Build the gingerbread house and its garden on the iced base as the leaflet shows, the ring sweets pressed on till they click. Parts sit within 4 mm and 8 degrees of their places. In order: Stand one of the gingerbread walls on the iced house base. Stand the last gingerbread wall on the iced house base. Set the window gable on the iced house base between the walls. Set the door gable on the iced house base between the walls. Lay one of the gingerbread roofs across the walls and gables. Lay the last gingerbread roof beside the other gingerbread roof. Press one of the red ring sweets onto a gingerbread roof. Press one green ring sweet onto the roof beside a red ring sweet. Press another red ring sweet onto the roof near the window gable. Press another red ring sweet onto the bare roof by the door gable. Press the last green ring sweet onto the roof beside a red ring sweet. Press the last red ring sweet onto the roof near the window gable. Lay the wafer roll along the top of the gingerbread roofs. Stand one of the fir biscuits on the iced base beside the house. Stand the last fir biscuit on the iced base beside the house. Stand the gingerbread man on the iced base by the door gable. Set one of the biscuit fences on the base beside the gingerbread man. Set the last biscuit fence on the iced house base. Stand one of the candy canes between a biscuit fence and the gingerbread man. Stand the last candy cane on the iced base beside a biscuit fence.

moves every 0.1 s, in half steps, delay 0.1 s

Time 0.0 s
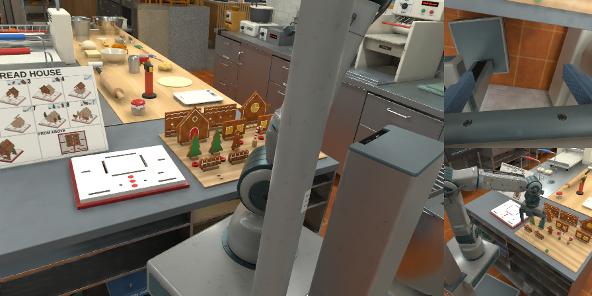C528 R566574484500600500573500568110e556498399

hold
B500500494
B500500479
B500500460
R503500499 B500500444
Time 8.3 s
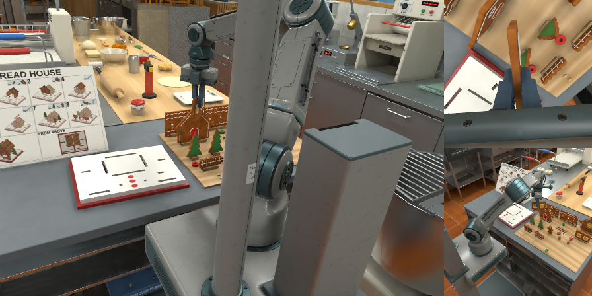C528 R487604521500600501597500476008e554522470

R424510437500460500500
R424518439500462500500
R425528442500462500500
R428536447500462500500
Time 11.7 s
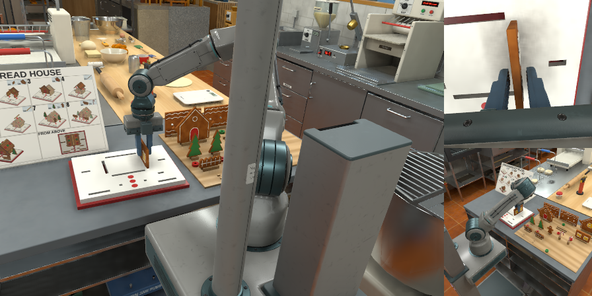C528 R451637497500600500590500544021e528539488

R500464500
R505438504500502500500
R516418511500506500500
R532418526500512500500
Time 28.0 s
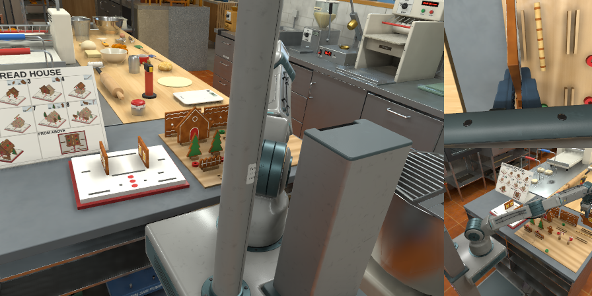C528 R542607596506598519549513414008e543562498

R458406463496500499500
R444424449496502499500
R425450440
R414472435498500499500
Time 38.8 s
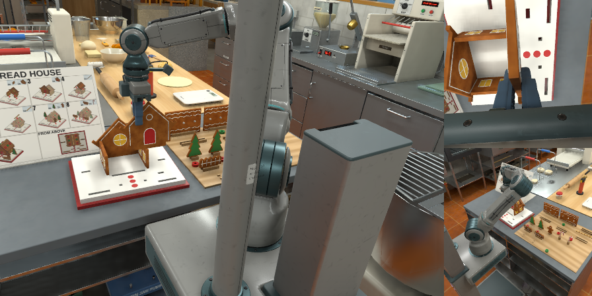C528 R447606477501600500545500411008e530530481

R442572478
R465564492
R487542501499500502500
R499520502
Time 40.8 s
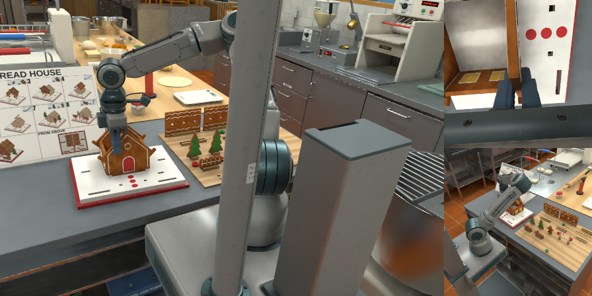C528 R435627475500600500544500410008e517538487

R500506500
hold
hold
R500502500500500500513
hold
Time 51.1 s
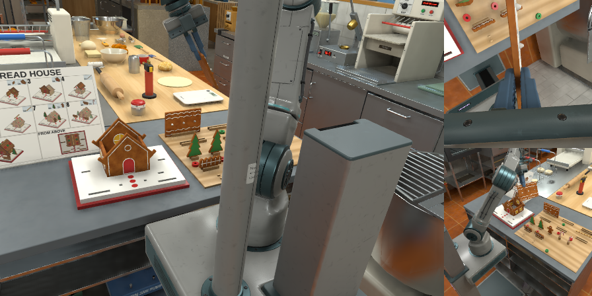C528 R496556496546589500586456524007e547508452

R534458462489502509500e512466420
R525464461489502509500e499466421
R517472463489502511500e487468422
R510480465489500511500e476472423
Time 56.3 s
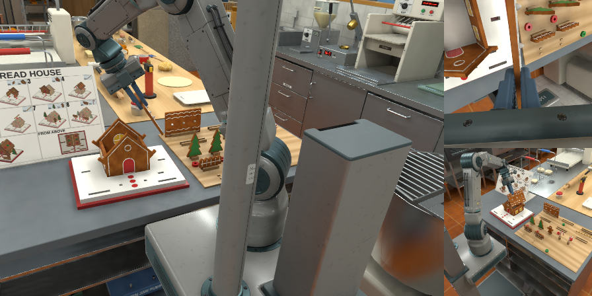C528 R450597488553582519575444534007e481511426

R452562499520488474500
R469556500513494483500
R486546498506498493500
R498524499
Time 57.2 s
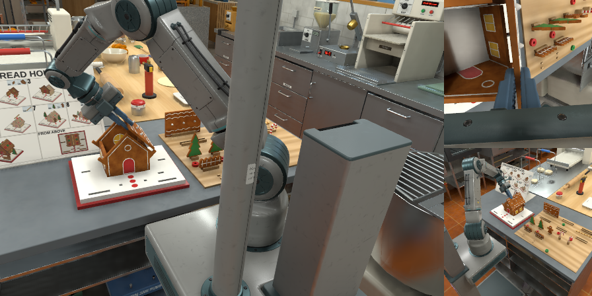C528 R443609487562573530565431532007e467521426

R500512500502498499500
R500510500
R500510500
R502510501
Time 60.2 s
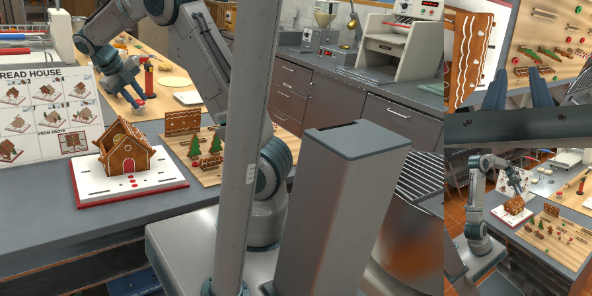C528 R450598508548584524549452572027e481514439

R535506562477468508500
R537508562479468509500
R535510562479468509500
R535514562481466509500
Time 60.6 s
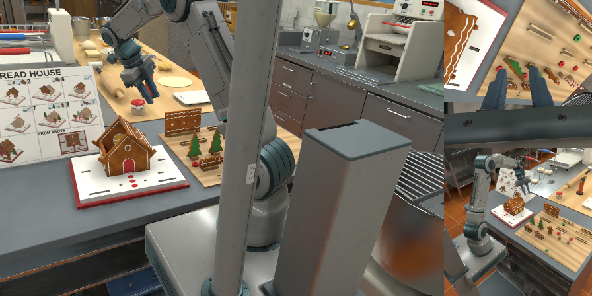C528 R458599521538591518533468589027e488515447

R535516562481466509500
R535516562483466510500
R535518562482466512500
R535520560484464512500
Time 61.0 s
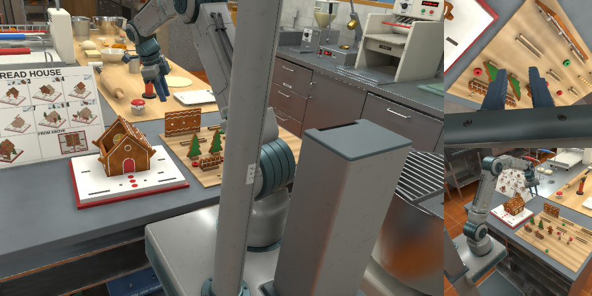C528 R465603534528595513511483598027e494517457

R535520560485464510500
R535520560487464511500
R535522560486464513500
R536524558488464513500
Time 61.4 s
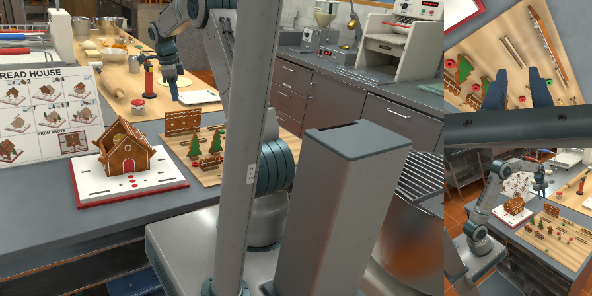C528 R473607547517598508486494599027e501523468

R534526557488464513500
R533528559490466514500
R537530562492466514500
R534530557494470513500
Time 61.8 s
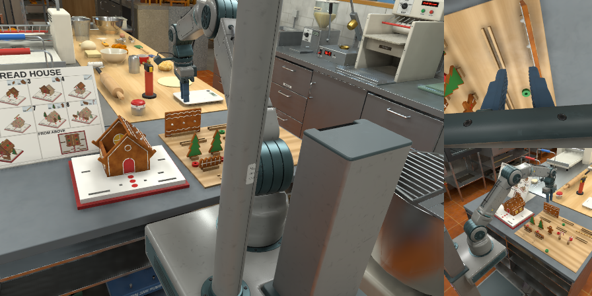C528 R480613559506600502462500592027e509532480

R529526545495482509500
R519520530499492504500
hold
hold
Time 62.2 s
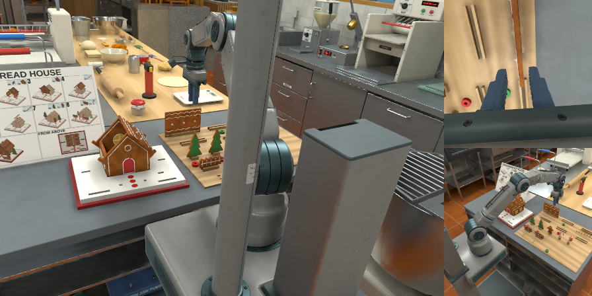C528 R485618567500600500451500587027e512539486

R498500499500500500500
hold
hold
R490508493
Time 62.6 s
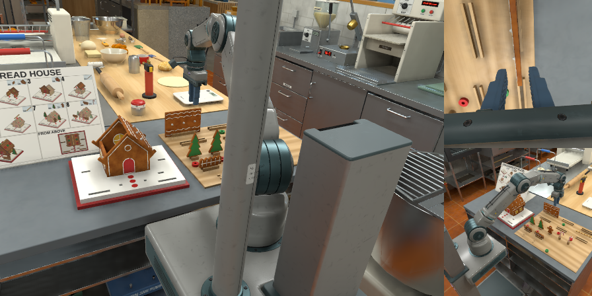C528 R485618568500600500451500587027e512539486

R480518488
R482532491
R493540496
R500536500
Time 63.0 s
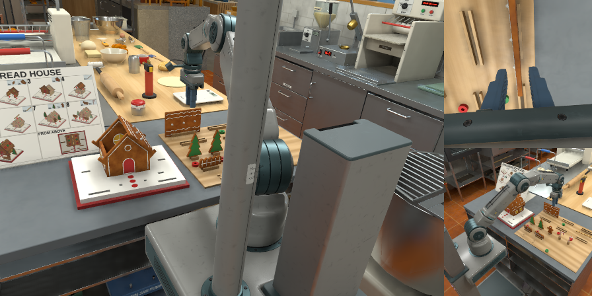C528 R482623566500600500451500587027e510540486

R502522501
R500512500
hold
R500500500
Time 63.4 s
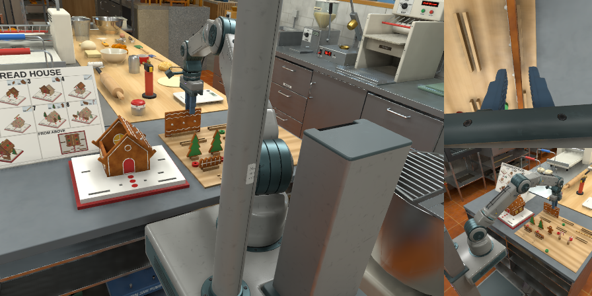C528 R482627566500600500451500587027e510541487

R500498500500500500474
hold
hold
hold
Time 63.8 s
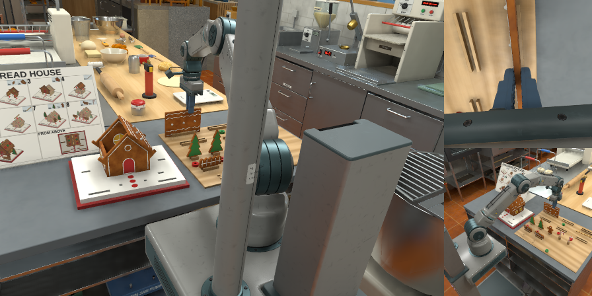C528 R482627566500600500451500587007e510541487

R501496498
R501476498
R497448495499502502500
R486426475496512505500
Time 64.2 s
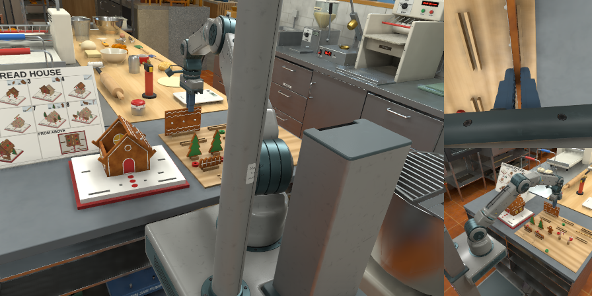C528 R482622566500600500451500587007e511539486

R474418453496524507500
R467426441493532510500
R463436438490536512500
R463446438489538511500
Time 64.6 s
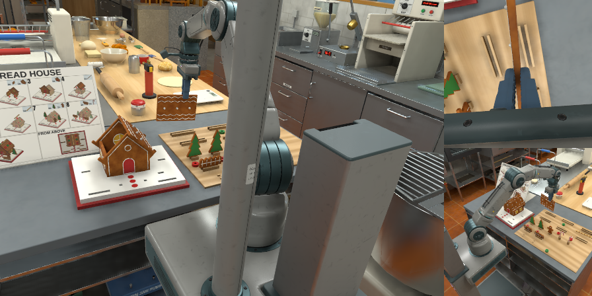C528 R476607555492600496471501596007e511528477

R462450435489538511500
R461452433489538511500
R461454431487536511500
R461456431485536510500
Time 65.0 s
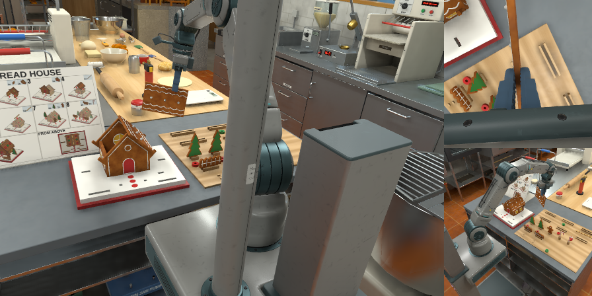C528 R467597541483598492498508600007e512518467

R459458430485536508500
R460460429485536508500
R458464426483536508500
R458468426483536510500
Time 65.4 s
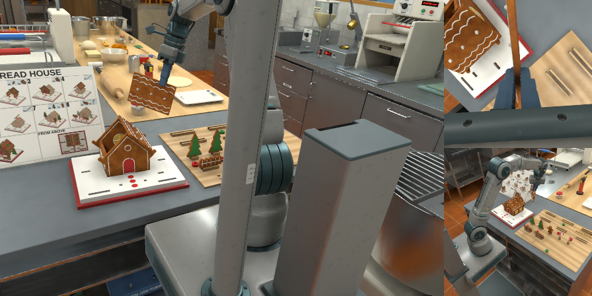C528 R459589526474596487523519595007e512511457

R458472426481536509500
R459476424481534507500
R457482424481534507500
R456490421479534507500
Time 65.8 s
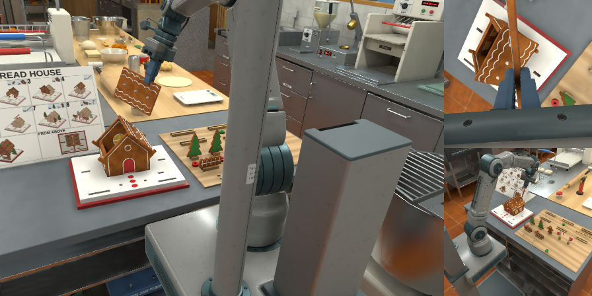C528 R449584510465592483545533583007e513505447

R458496422478534506500
R457508424478532506500
R458520426478532506500
R463538432478532504500
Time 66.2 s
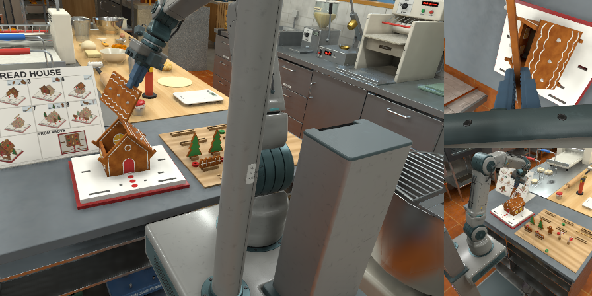C528 R440585494456587478562547563007e513502440

R471554442476532504500
R477570456476530504500
R483580470478526504500
R492572485487516503500
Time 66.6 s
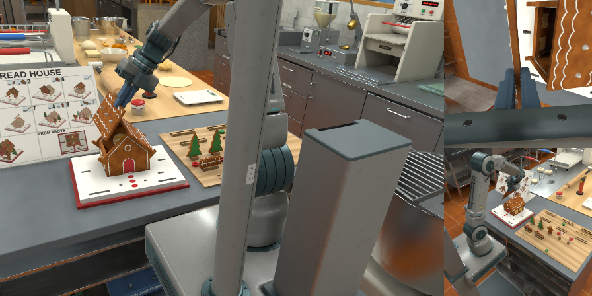C528 R435599484449582475572557540007e511503441

R497554495494508500500
R501528498
hold
hold
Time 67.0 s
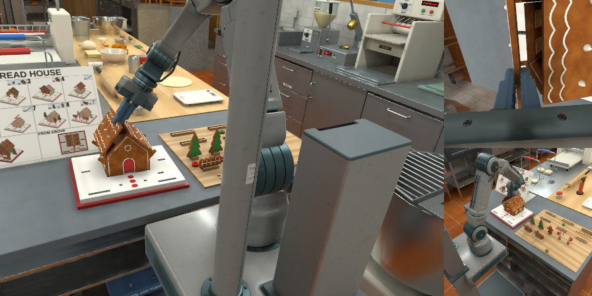C528 R434607483448581474573558535007e510505445

hold
R499500502
R500504500
R501508498501500502500
R499510498
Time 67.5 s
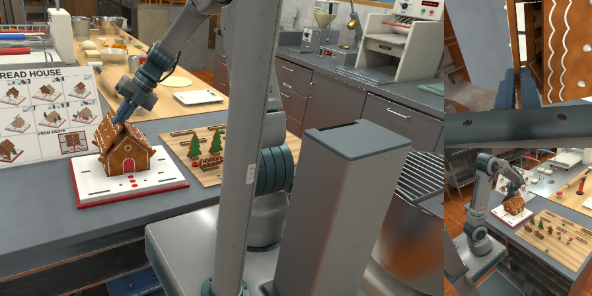C528 R434607483448581474573558536007e510505445

R501510498
R500512500500498500500
R500512500
R500510500
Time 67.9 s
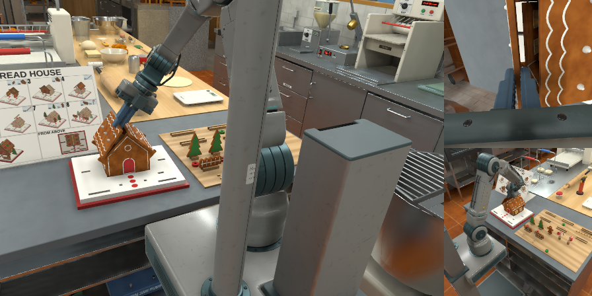C528 R434610483447581474572559536007e509506447

R500506500
hold
hold
R500500500
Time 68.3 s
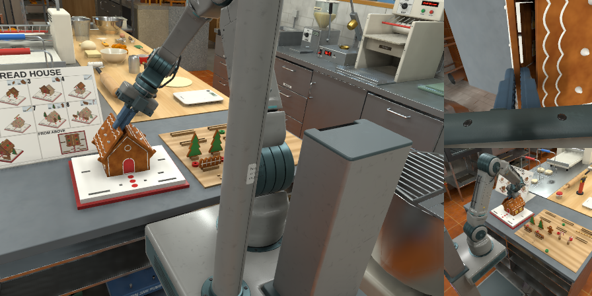C528 R434611483447581474572559536007e509506447

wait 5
R500500500500500500510
R500500500500500500507
hold
hold
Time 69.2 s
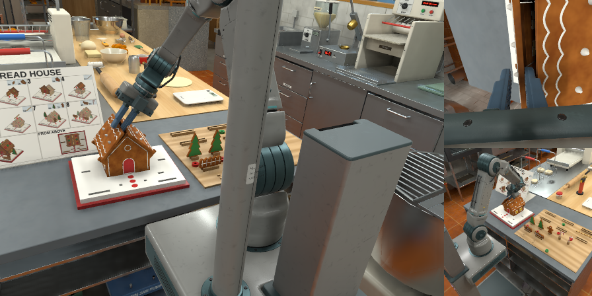C528 R434611483447581474572559536014e509506447

R506488502
R517468507
R533454517501500498500
R550456531501500496500
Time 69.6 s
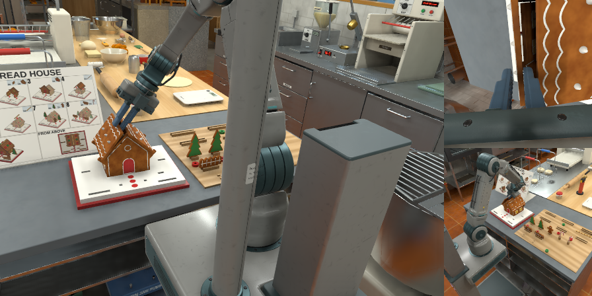C528 R436607484447581474572559536014e512504444

R568472548504500493500
R585494559507498490500
R594510566508498486525
R597520569509498484500
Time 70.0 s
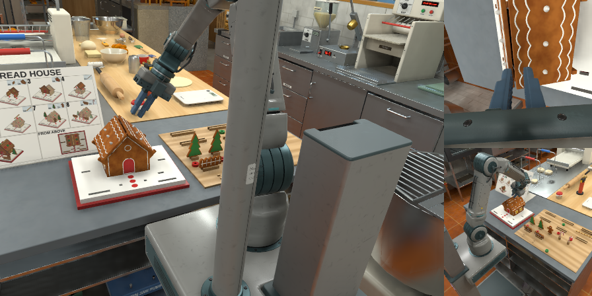C528 R452602494452585477575553539014e516503444

R595526568509498484500
R595528568509498484500
R595530568509500482500
R595532568509500482500
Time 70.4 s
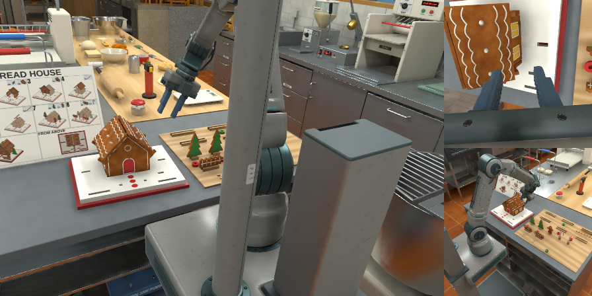C528 R472607508463591482580541543039e518506450

R593536568509498482500
R593538568509498484500
R593538568509498484500
R594538566509498482500
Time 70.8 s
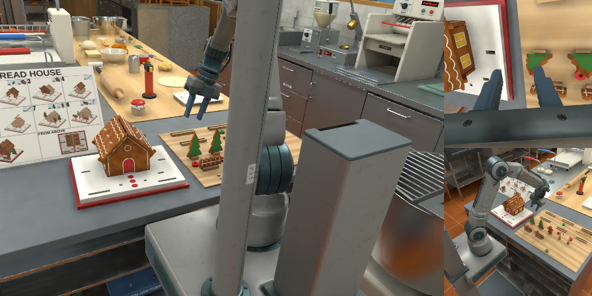C528 R492615522474596487584529546039e520511459

R592540565511498482500
R590542565511500482500
R590546565509500482500
R590548565509500484500
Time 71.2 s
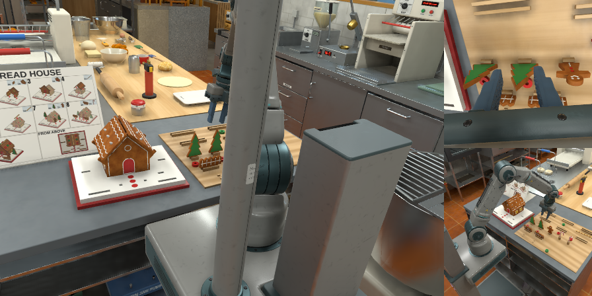C528 R512624536487599494587515548039e522517468

R585554561509498484500
R581558558509498484500
R562558544508498488500
R540550528
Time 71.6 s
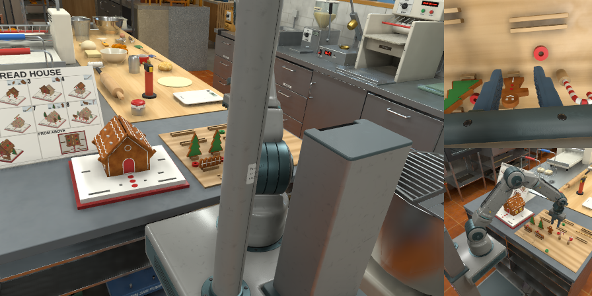C528 R529635548498600499587502550039e524526478

R519532514
R505514505
hold
hold
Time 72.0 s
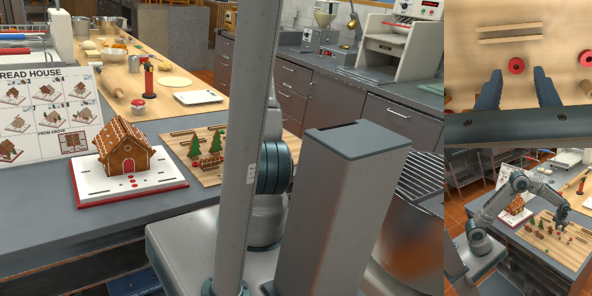C528 R533641551500600500587500550039e525529481

hold
R499518498
R499536498
R499540498
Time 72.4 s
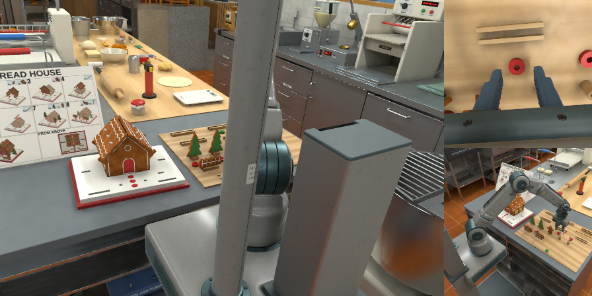C528 R533644551500600500587500550039e525531482

R500528500
R501516498
hold
R500500500
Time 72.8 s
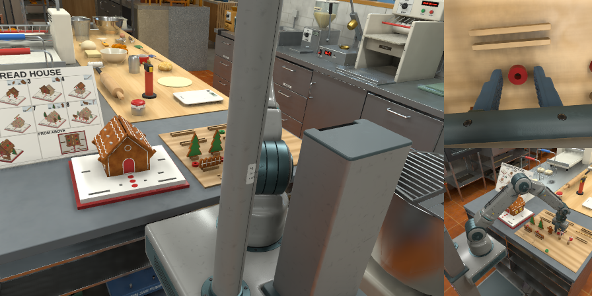C528 R533649550500600500587500550039e525533484

R500498500500500500478
hold
hold
hold
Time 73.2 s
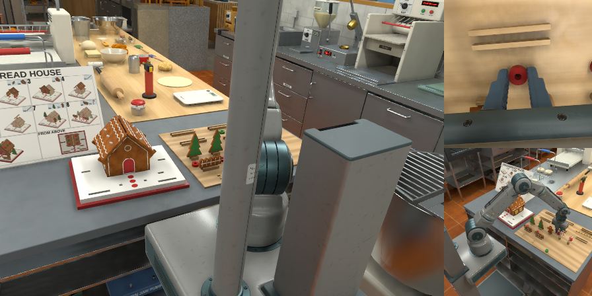C528 R533649550500600500587500550023e525533484

R500496500
R498476499500500500494
R493452496499500502500
R478428481496502507500
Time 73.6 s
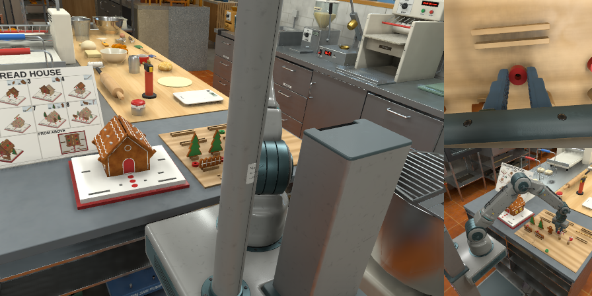C528 R532644550499600500587501550022e525530481

R460418466492502514500
R441422452488502520500
R429432443488502521500
R422444437487502523500
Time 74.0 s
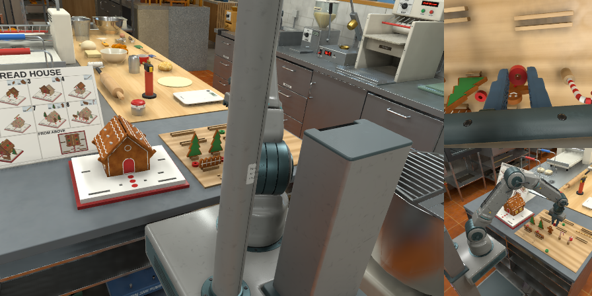C528 R521628541487599494587514548022e526520472

R417452431487502523500
R416458431487502523500
R414464430487502523500
R412468430487502523500
